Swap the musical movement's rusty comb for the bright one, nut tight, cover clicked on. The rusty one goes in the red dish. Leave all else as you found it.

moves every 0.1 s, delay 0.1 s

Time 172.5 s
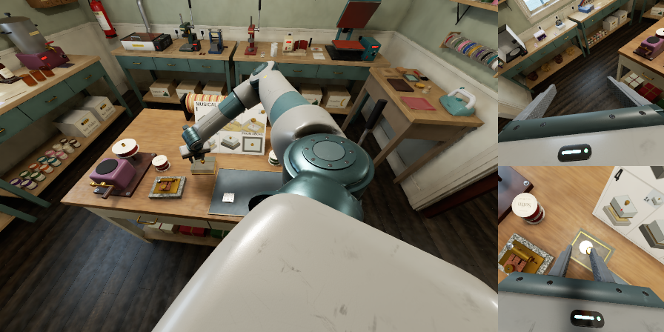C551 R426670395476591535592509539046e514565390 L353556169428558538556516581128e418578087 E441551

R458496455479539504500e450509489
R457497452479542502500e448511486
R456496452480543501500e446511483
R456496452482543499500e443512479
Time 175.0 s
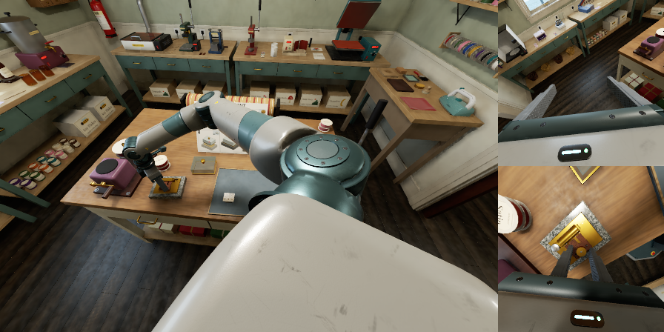C551 R392679359500600500566500425040e470580372 L354556169429559538556516581128e419578087 E441551

hold
hold
R501500501500496501500
R501500500500477501500
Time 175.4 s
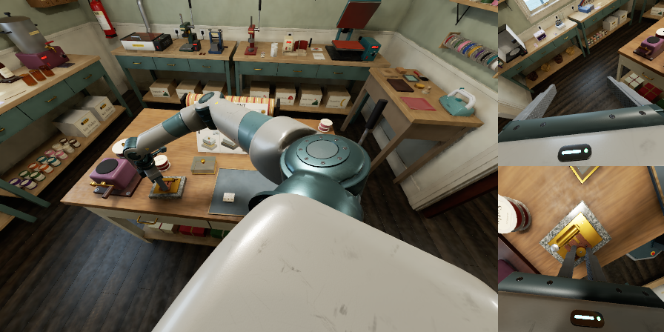C551 R392680359500600500566500425024e470580372 L354556169429558538556516581128e418578087 E441551

R501500500500454501500
R501500501500436500500
R501500501500429500500
R501500501500428501500e496495499
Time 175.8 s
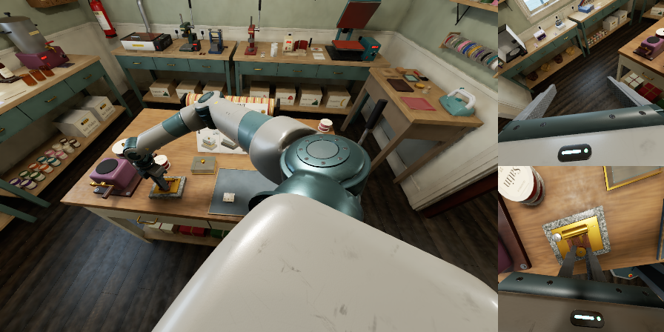C551 R392680359500600500595500468024e470579372 L354556169429558538556516581128e418578087 E441551

R501500501500428501500
R501500501500428501500
R501499501500428501500
R501499501500428501500
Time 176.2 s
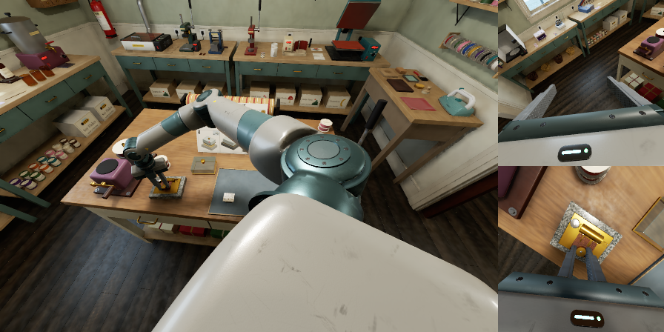C551 R392680359500600500586500550024e469578372 L354556169429558538556516581128e418578087 E441551

R501500501500428501500
R501500501500428501500
R501500500500428501500
R501500500500427500500e495496498
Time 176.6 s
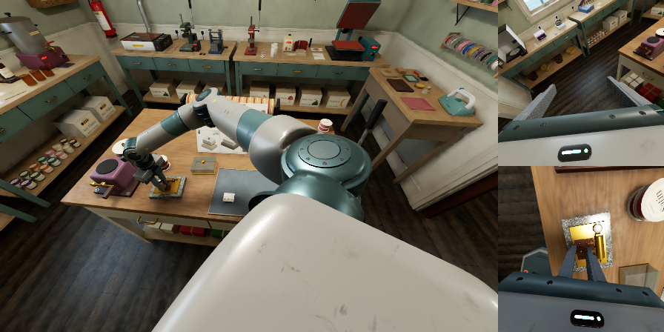C551 R392680359500600500519500598024e469577372 L354556169429558538556516581128e418578087 E441551

R501500500500427500500
R501500500500427500500
R501500500500428500500
R501500501500428500500
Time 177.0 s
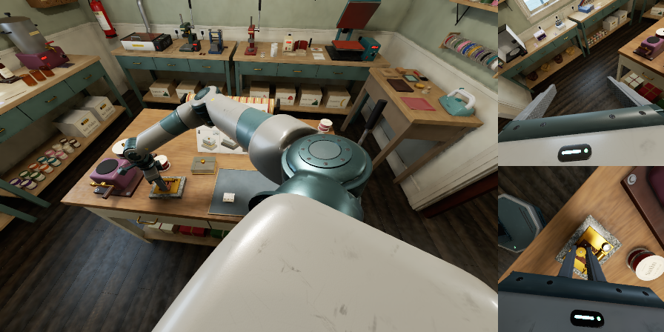C551 R392680359500600500439500579024e468576372 L354556169429558538556516581128e419578087 E441551

R501500500500428500500
R501500500500428500500
R501500500500428500500
R501500500500428500500
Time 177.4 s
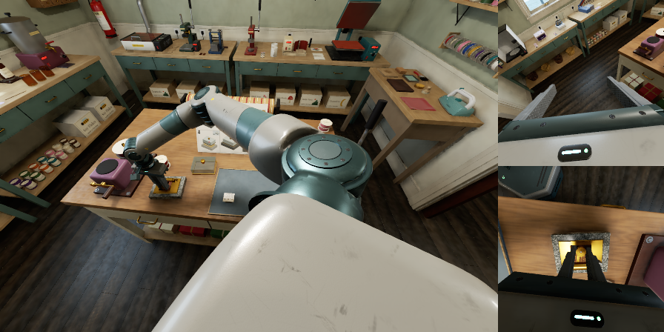C551 R392680359500600500400500506024e468575372 L354556169429558538556516581128e419578087 E441551

R501499500500428500500e495498498
R501499500500428500500
R501500500500427500500
R501500500500429500500
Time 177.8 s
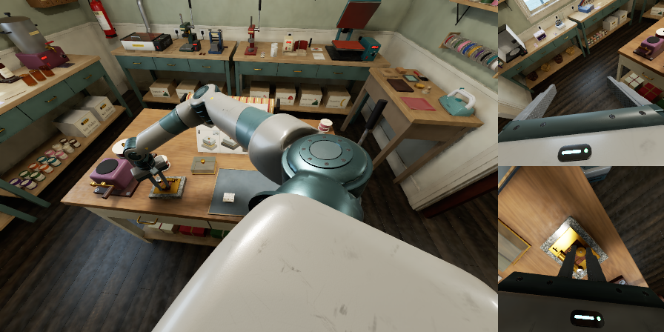C551 R392680359500600500429500429024e468574372 L354556169429558538556516581128e419578087 E441551

R501500500500447500500
R501500500500470500500
hold
hold
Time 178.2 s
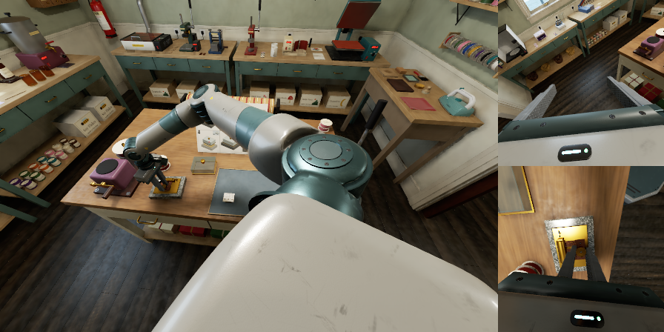C551 R392680359500600500479500402024e467574372 L354556169429558538556516581128e418578087 E441551

hold
hold
R501500501500524500515
R501500501500547500509e499499499
R502499501500565500500
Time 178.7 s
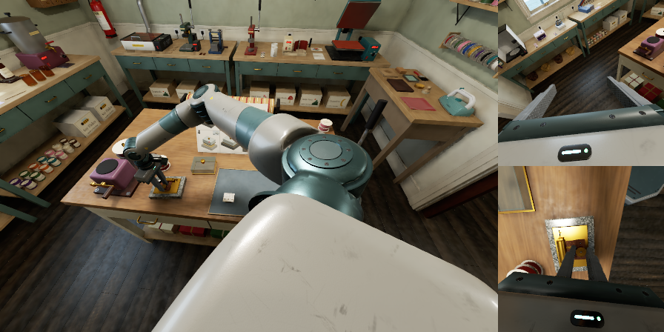C551 R392680359500600500475500403038e467574372 L354556169429558538556516581128e419578087 E441551

R502498500500570500500
R502498500500572500500
R501499500500572500500
R501500500500572500500
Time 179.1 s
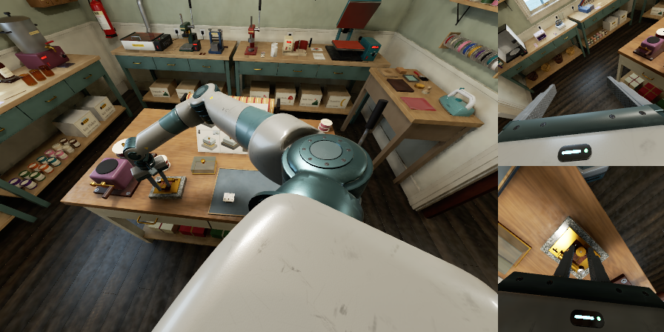C551 R392680359500600500420500440033e468574372 L354556169429558538556516581128e419578087 E441551

R501500500500572500500
R502499500500572500500e499501499
R502499501500572500500
R502499501500572500500
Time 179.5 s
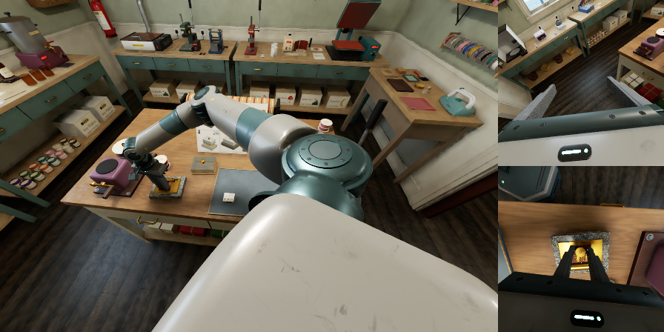C551 R392680359500600500405500531033e468575372 L354556169429558538556516581128e419578087 E441551

R501499500500572500500
R501499500500572500500
R501499500500572500500
R501499500500572501500e501502500
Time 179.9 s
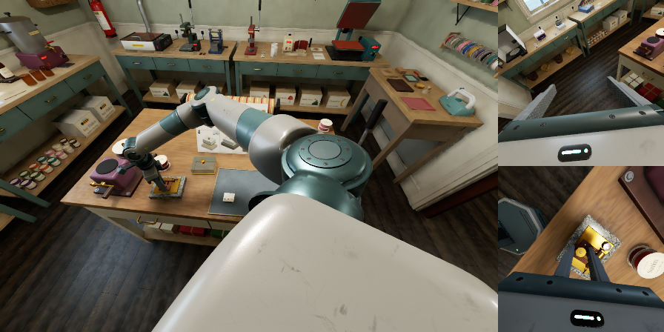C551 R392680359501600500461500592033e468576372 L354556169429558538556516581128e419578087 E441551

R502499500500572500500
R502499500500572500500
R502499500500572500500
R502500501500572500500
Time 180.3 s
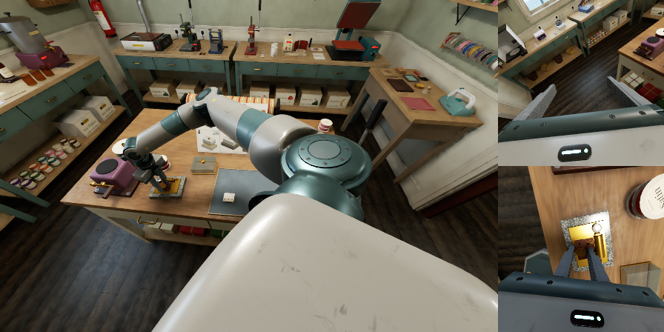C551 R392680359500600499543500590033e469577372 L354556169429558538556516581128e419578087 E441551

R501500500500572500500
R501500500500572500500e498502498
R501499500500572500500
R501498500500572500500
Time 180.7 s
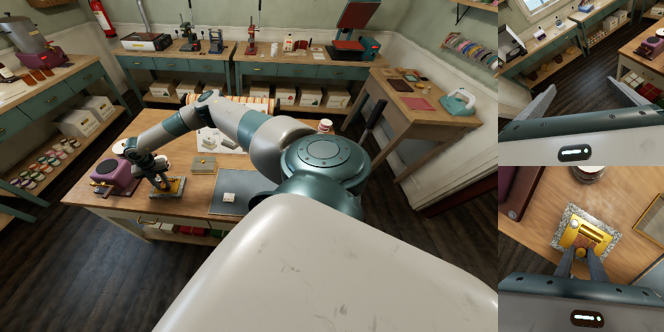C551 R392680359500600500596500527033e470578372 L354556169429558538556516581128e419578087 E441551

R502499500500572500500
R502499500500570500500
R501499500500552500500
R501499500500528500483
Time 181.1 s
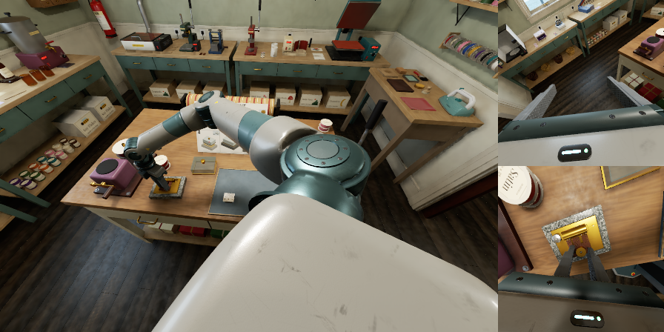C551 R392680359500600500584500446033e470579372 L354556169429558538556516581128e419578087 E441551

R501500500500492500500
R501499500500461500500
R501499500500439500500
R501499500500430500500e496495499
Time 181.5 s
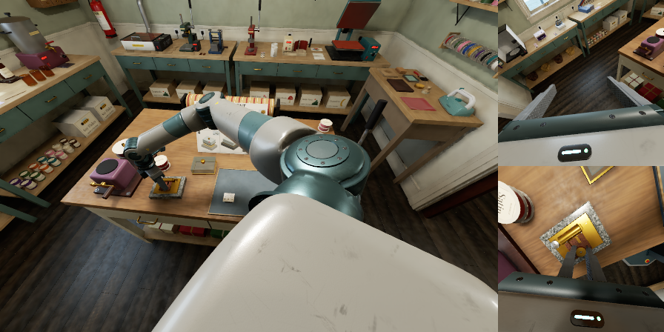C551 R392680359500600500580500440024e470580372 L354556169429558538556516581128e419578087 E441551

R501499501500428500490
R501499501500428500500
R501499501500428500500
R501499501500428500500
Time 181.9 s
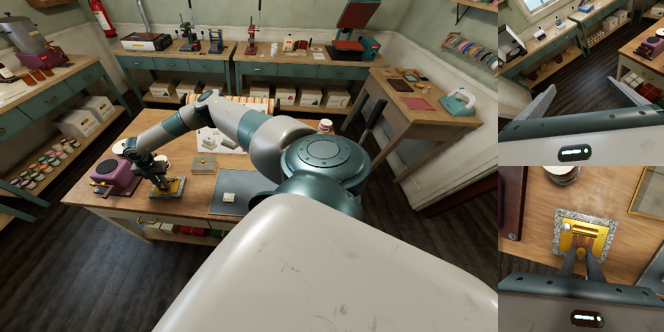C551 R392679359500600500598500518024e469578372 L354556169429558538556516581128e418578087 E441551

R501499501500428500500
R501499500500428501500e496495499
R501499500500428501500
R501499500500428501500
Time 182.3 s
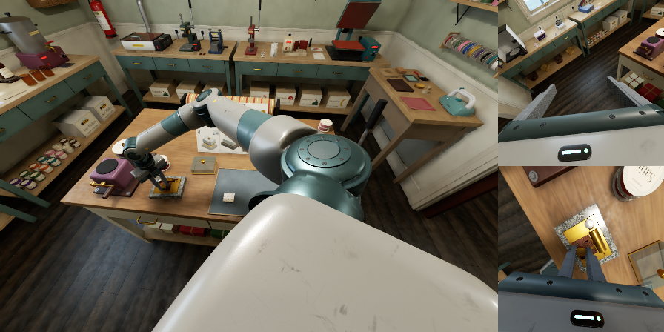C551 R392679359500600500551500586024e469577372 L354556169429558538556516581128e418578087 E441551

R501499500500428501500
R501499500500427500500
R501499500500427500500
R501499500500428500500
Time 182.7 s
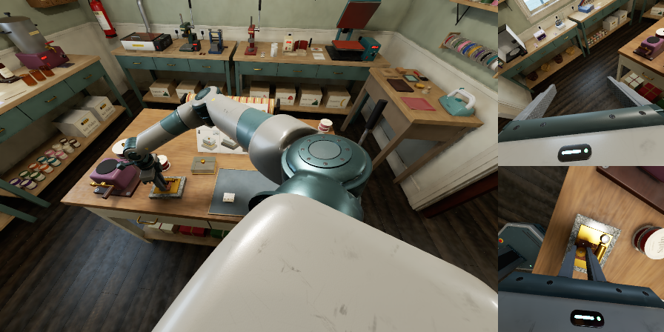C551 R392680359500600500469500595024e468576372 L354556169429558538556516581128e419578087 E441551

R501499500500428500500
R501499500500428500500
R501499500499428500500e498496499
R501499500499428500500
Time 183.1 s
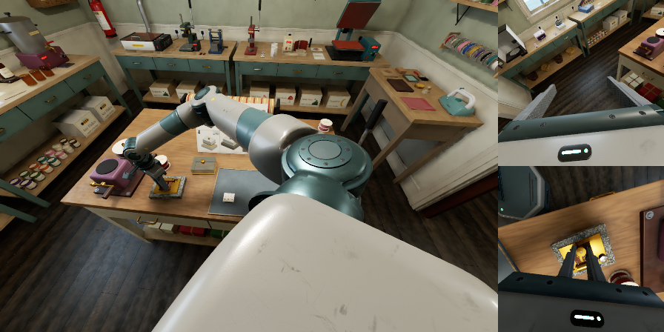C551 R392680359500600500408500540024e468576372 L354556169429558538556516581128e419578087 E441551

R501499500500428500500
R501499500500427500500
R501499500500427501500
R501499500500428501500
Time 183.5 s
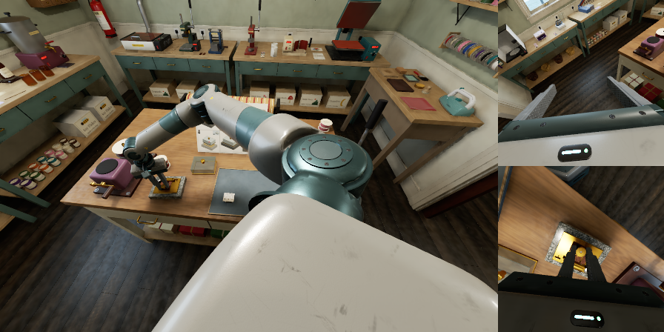C551 R392679359500600500410500457024e468574372 L354556169429558538556516581128e418578087 E441551

R501499500500428501500
R501499500500443501500
R501499500500465500500
hold
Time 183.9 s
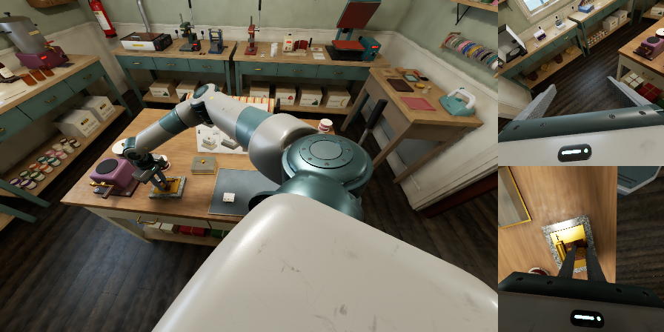C551 R392679359500600500470500405024e468574372 L354556169429558538556516581128e419578087 E441551

hold
hold
hold
R501500500500524500514e497499498
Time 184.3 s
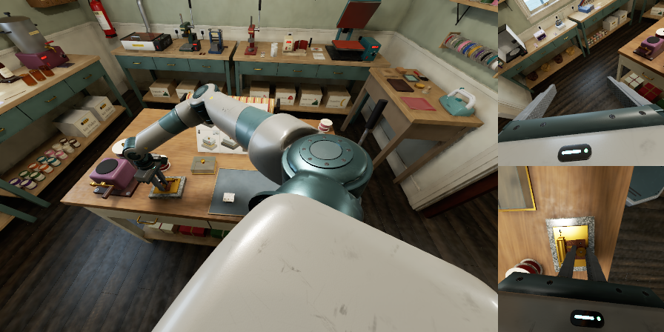C551 R392679359500600500482500402024e467574372 L354556169429558538556516581128e418578087 E441551

R501500500500547500509
R502499501500566500500
R502499501500571500500
R502499501500572500500
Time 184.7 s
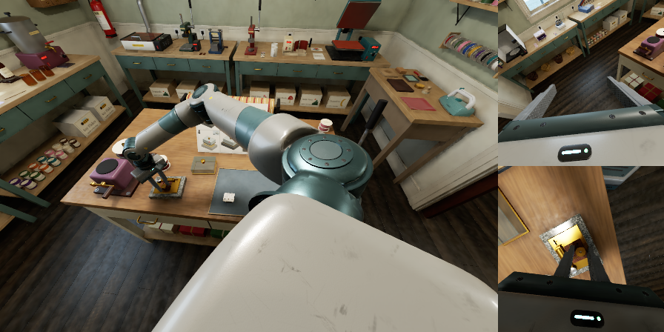C551 R392679359500600500435500424033e467574372 L354556169429559538556515581128e419578087 E441551

R502500500500572500500
R502499500500572500500e499501499
R501499500500572500500
R501499500500572500500
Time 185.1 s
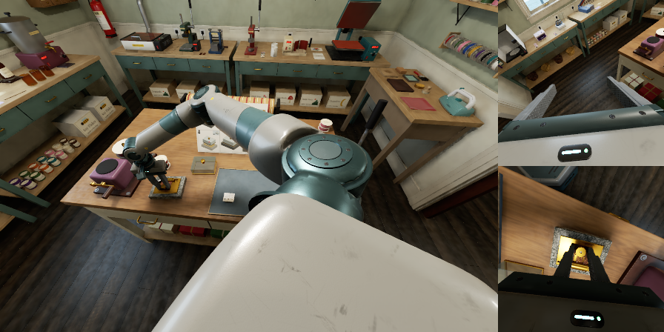C551 R392680359500600500400500499033e468575372 L354556169429558538556516581128e419578087 E441551

R501499500500572500500
R502499501500572500500
R502499501500572500500
R502500501500572500500e499502499
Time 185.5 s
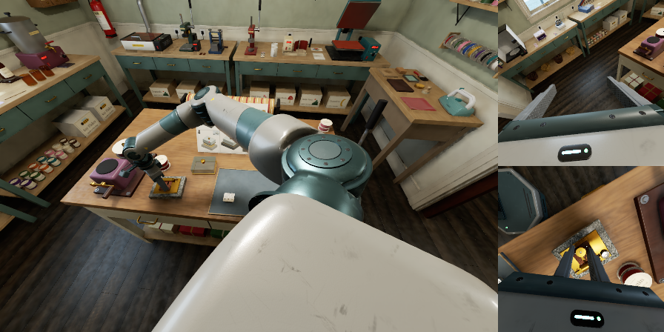C551 R392679359500600500433501574033e468576372 L354556169429558538556515581128e419578087 E441551

R501499500500572500500
R501499500500572500500
R501499500501572500500
R502499500501572500500
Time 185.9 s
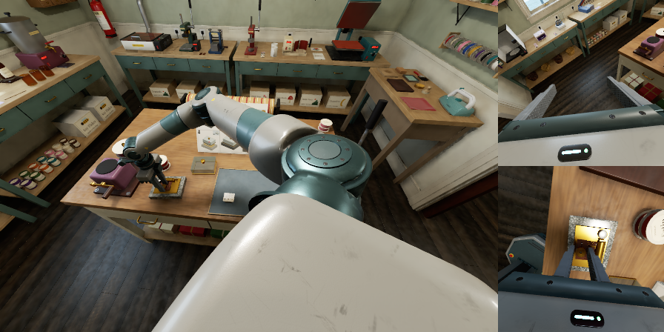C551 R392680359500600499512501599033e468576372 L354556169429558538556516581128e419578087 E441551

R501499500500572500500
R502499500500572500500
R502500500500573500500e500502499
R501500500500572500500
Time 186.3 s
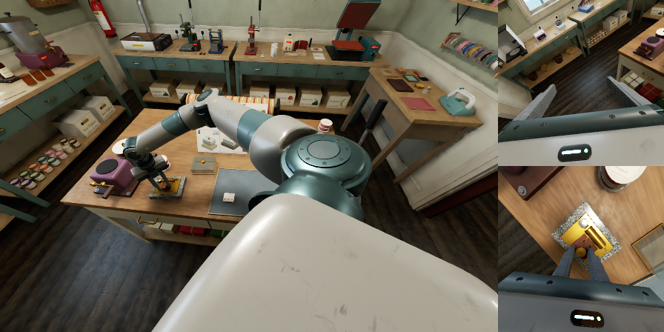C551 R392679359500600500582500557033e469578372 L354556169429558538556516581128e419578087 E441551

R501499500500572500500
R501499500500572500500
R502499500500572500500
R502499500500571500500
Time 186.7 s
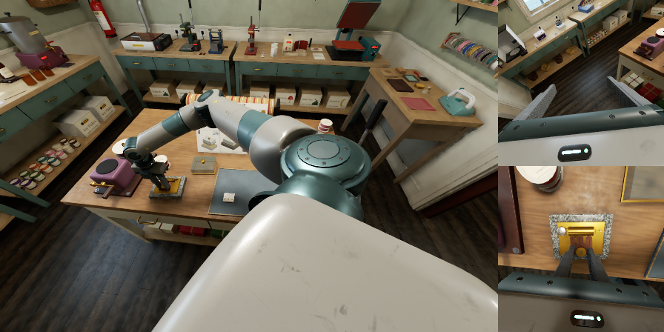C551 R392680359500600500597500476033e470578372 L354556169429558538556516581128e419578087 E441551

R501499500500553500500
R501499500500529500483
R501499500500492500500
R501499500500460500500e494496498
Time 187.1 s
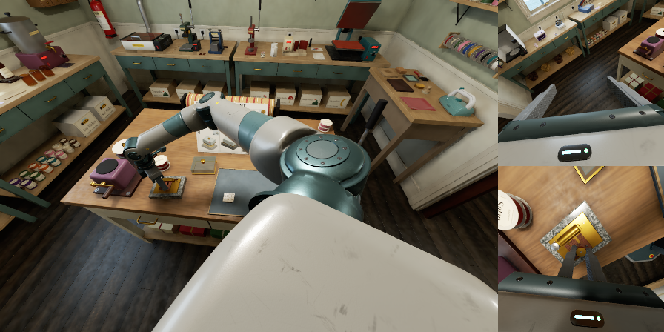C551 R392680359500600500569500428023e470580372 L354556169429558538556516581128e419578087 E441551

R501499501500439500500
R501499501500430500500
R501499501500428500500
R501499501500428500490
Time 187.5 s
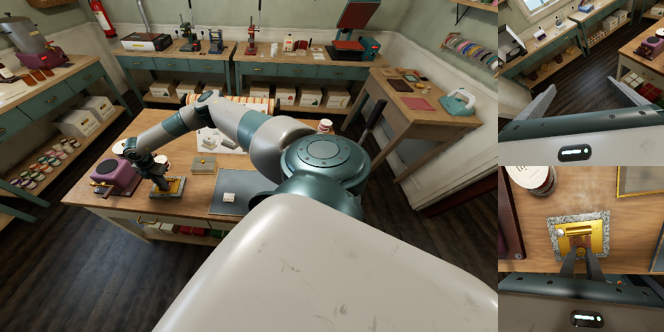C551 R392680359500600500599500487023e469579372 L354556169429558538556516581128e419578087 E441551

R501499501500428500500
R501499501500428500500
R501499501500428500500e497495499
R501499501500428501500
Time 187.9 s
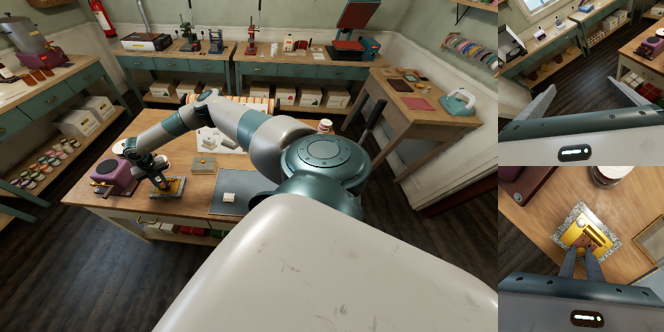C551 R392680359500600500575500566022e469578372 L354556169429558538556516581128e418578087 E441551

R501499501500428501500
R501499501500428501500
R501499501500428501500
R501499500500428501500
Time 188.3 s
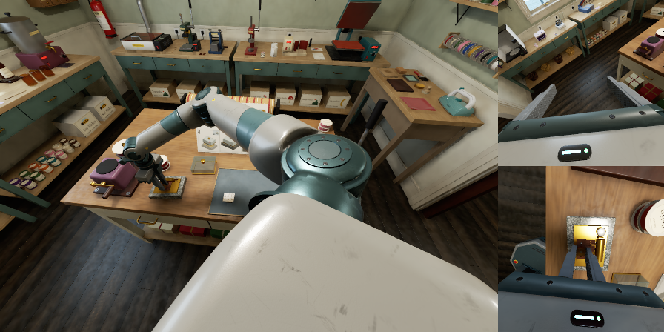C551 R392679359500600500500500600022e469576372 L354556169429558538556516581128e419578087 E441551

R501499500500428500500
R501499500500427500500e496496498
R501499500500427500500
R501499500500428500500
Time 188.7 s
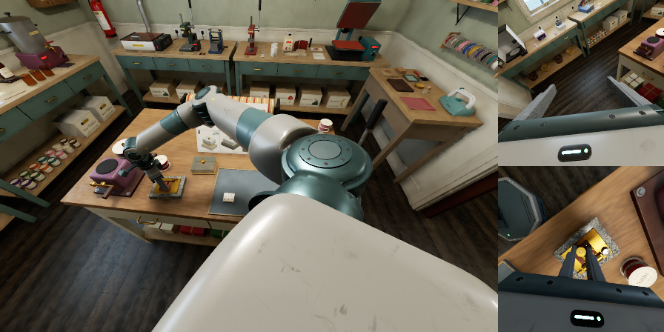C551 R392679359500600500425500566022e468576372 L354556169429558538556516581128e419578087 E441551

R501499500500428500500
R501499500500428500500
R501499500500428500500
R501499500500428500500
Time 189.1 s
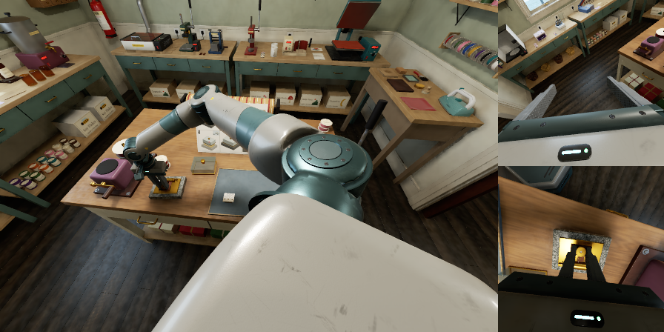C551 R392680359500600500401500487022e468575372 L354556169429558538556516581128e419578087 E441551

R501499500500428500500
R501499500500427500500e498496499
R501499500500428500500
R501499500500442500500
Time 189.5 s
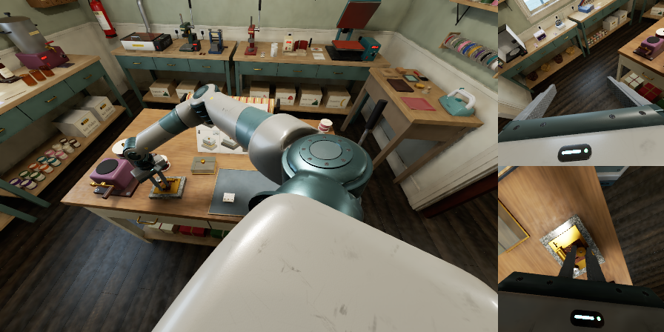C551 R392679359500600500444500417022e468574372 L354556169429558538556516581128e419578087 E441551

R501499500500465500500
hold
hold
hold
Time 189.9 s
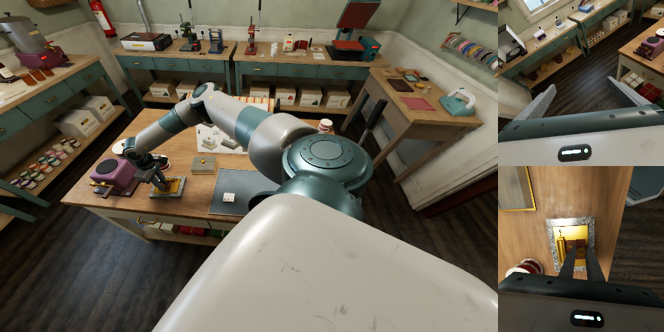C551 R392679359500600500482500402022e467573372 L354556169429558538556516581128e419578087 E441551

R501499500500504500514
R501499500500524500511
R502499500500547500500
R502500501500564500500
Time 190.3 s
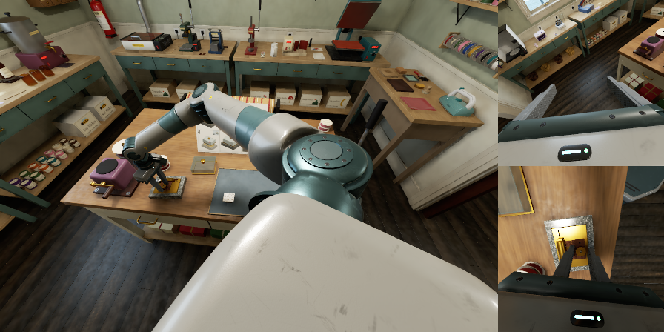C551 R392679359500600500469500405033e467573372 L354556169429558538556516581128e419578087 E441551

R502500501500570500500
R502499501500571500500e499501499
R502499500500572500500
R502499500500572500500
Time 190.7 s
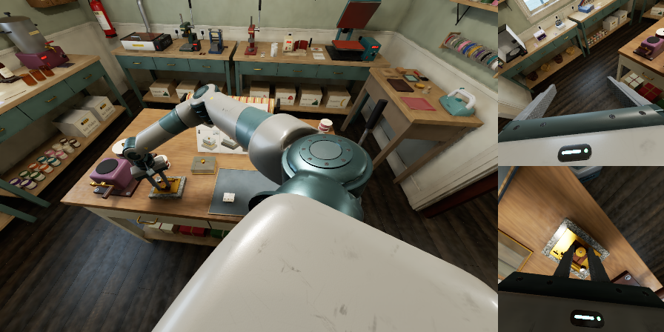C551 R392679359500600500410500457033e468574372 L354556169429558538556516581128e419578087 E441551

R502499500500572500500
R502499501500572500500
R501499501500572500500e498502498
R501500500500572500500
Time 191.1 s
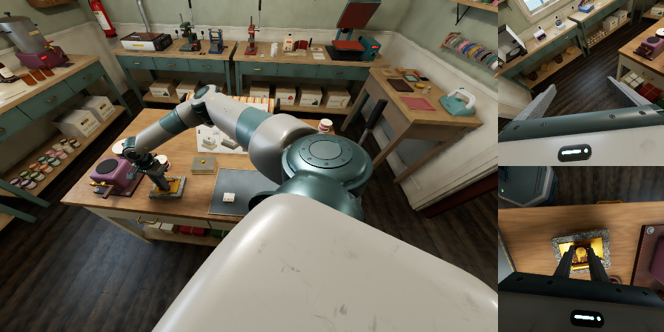C551 R392679359500600500408500540033e468575372 L354556169429558538556516581128e419578087 E441551

R501500500500572501500
R502500500500572501500
R502499500500573500500
R502499500500573500500
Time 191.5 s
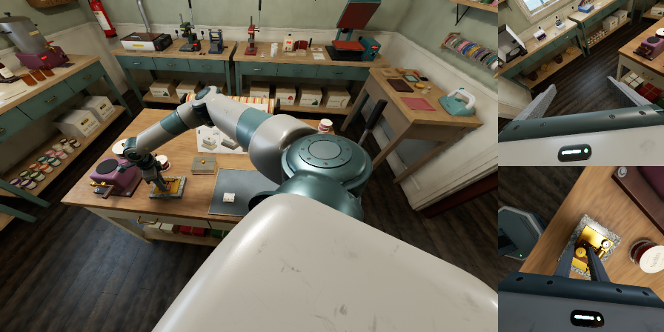C551 R392680359500600500469500595033e469576372 L354556169429559538556516581128e419578087 E441551

R501499500500572500500e499501499
R501499500500572500500
R501499500500572500500
R501498500500572500500
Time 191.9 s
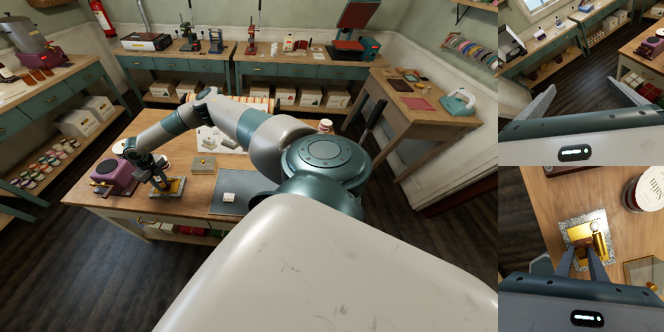C551 R392679359500600500552500586033e469576372 L354556169429558538556516581128e419578087 E441551

R502499500500572500500
R502499501500572500500
R501500500500572500500e499503498
R501500500500572500500
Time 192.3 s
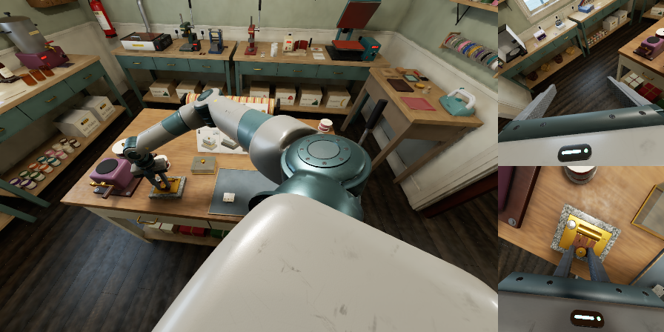C551 R392679359500600500598500518033e470578372 L354556169429558538556516581128e419578087 E441551

R501499500500572500500
R501499500500571500500
R502499500500553500500
R502499500500529500483
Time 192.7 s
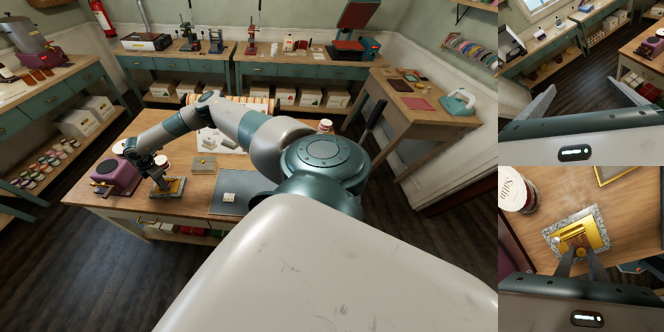C551 R392679359500600500579500439033e470579372 L354556169429558538556516581128e419578087 E441551

R502499500500492500500
R501499501500460500500
R501499501500439500500
R501499501500430500500e494495498
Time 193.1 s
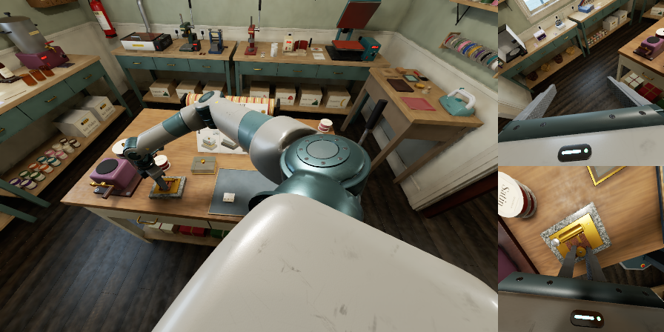C551 R392679359500600500585500448023e470579372 L354556169429558538556516581128e419578087 E441551

R501499501500428500490
R501499501500428500500
R501499501500428500500
R501499501500428501500
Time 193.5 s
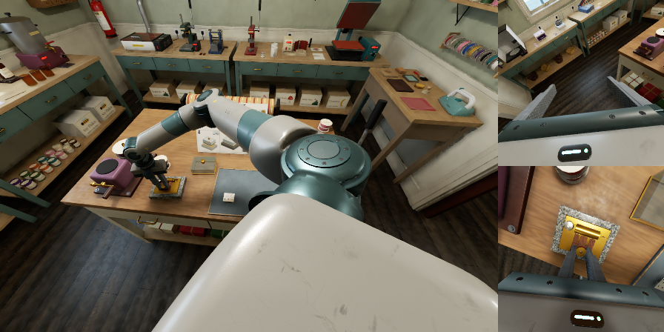C551 R392679359500600500596500529023e469578372 L354556169429558538556516581128e419578087 E441551

R501499501500428501500
R501499501500428501500
R501499501500428501500e496496499
R501499500500428501500
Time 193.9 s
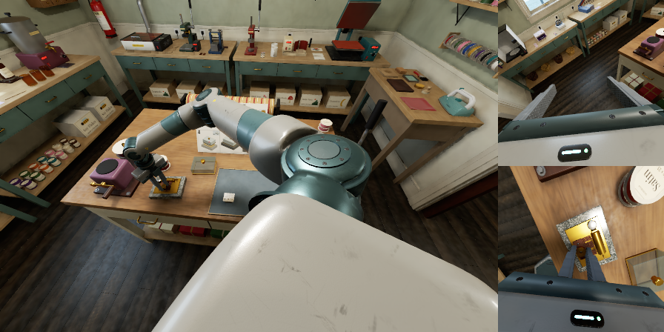C551 R392679359500600500542500591023e469577372 L354556169429558538556516581128e419578087 E441551

R501499500500427501500
R501499500500427501500
R501499500500428500500
R501499500500428500500
